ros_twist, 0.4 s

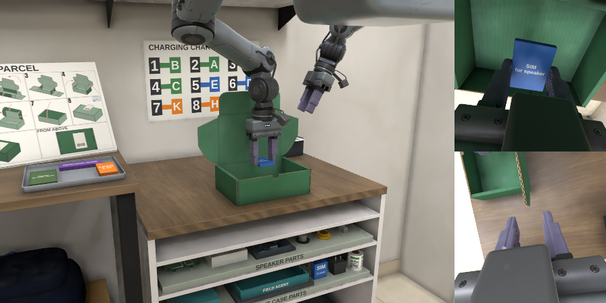R 504 -273 233, 4 47 -88, 99 -11 -1, 35. L 436 -55 104, -1 0 -100, -10 -99 0, 49. Base. Camera -471 575 414, 84 -47 -25, -49 -87 -1

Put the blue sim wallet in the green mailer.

right_twist: {linear: {x: 0.000, y: 0.000, z: 0.000}, angular: {x: 0.00, y: 0.00, z: 0.00}}
right_gripper: {position: 0.035}
left_twist: {linear: {x: -0.008, y: -0.068, z: -0.174}, angular: {x: 0.02, y: -0.01, z: -0.02}}
left_gripper: {position: 0.047}
cmd_vel: {linear: {x: 0.000, y: 0.000}, angular: {z: 0.000}}
